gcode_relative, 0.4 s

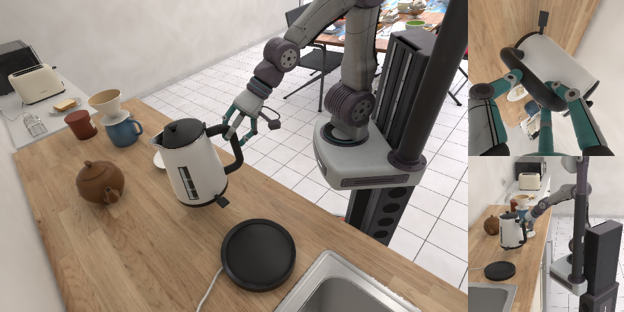R 403 151 219, 63 27 -73, 69 22 69, 22, tips 0 -43 121, 3 2 121, -5 3 122. Camera 314 677 597, 12 -76 -64, -99 -4 -14

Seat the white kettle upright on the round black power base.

G91 G1 X-54.4 Y55.9 Z-1.4 A0.0 B0.1 C12.0 S33.3
M100 (index) -0.1 0.5 -1.0
M100 (middle) -0.4 0.9 1.5
